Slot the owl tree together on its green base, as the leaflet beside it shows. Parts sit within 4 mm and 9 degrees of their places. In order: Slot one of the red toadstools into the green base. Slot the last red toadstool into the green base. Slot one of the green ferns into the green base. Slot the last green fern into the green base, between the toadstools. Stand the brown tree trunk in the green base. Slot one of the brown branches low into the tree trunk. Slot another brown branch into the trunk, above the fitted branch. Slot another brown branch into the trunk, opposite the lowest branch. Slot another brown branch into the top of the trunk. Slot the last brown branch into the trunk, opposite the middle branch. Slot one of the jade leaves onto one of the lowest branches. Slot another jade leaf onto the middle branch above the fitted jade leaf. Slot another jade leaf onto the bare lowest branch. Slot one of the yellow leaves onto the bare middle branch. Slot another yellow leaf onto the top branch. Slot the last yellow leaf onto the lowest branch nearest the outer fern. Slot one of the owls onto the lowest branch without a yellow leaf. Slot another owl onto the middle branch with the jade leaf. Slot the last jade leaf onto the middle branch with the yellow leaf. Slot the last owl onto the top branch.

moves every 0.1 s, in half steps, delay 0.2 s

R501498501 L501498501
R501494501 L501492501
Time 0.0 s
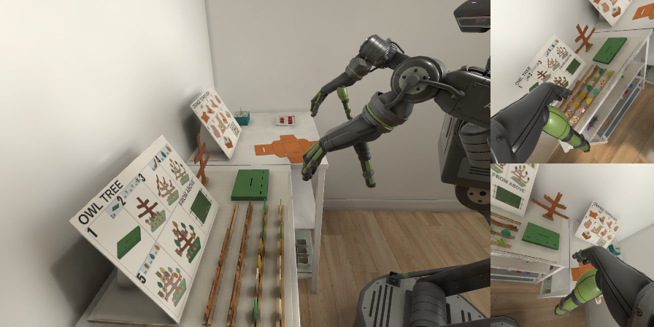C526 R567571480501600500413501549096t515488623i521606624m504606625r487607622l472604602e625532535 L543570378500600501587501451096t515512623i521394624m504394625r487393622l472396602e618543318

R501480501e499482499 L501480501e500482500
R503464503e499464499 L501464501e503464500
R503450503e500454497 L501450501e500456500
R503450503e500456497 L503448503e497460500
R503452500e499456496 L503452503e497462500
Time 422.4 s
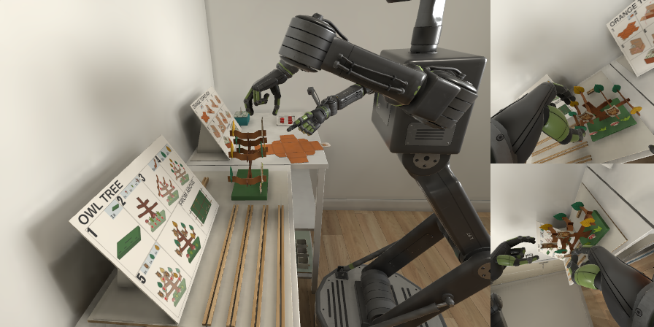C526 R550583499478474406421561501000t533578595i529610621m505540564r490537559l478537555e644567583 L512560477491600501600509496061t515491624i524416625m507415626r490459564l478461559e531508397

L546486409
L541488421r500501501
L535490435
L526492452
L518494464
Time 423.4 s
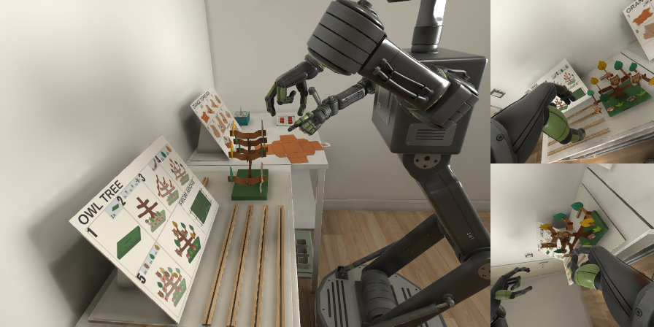C526 R550583499479474406421561501000t533578595i529610621m505540564r490537559l478537555e644567583 L526555448491600500600509497061t515491624i524416625m507415626r490460566l479461560e538506372

hold
hold
hold
hold
hold
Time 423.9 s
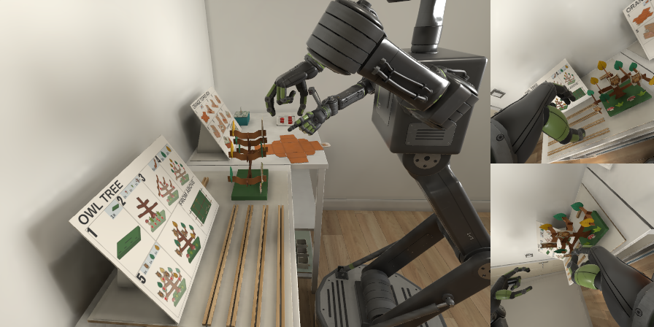C526 R550583499479474406421561501000t533578595i529610621m505540564r490537559l478537555e644567583 L526555448491600500600509497061t515491624i524416625m507415626r490460566l479461560e538506372

hold
hold
hold
hold
hold
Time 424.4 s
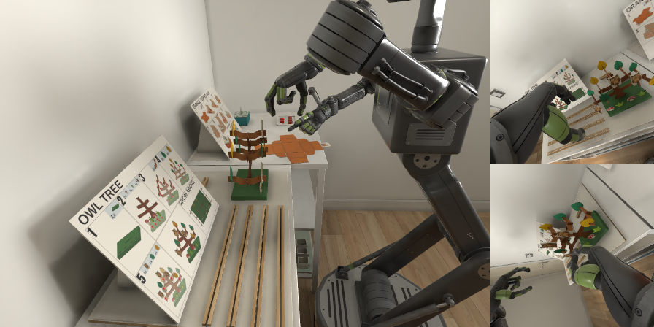C526 R550583499479474406421561501000t533578595i529610621m505540564r490537559l478537555e644567583 L526555448491600500600509497061t515491624i524416625m507415626r490460566l479461560e538506372

done
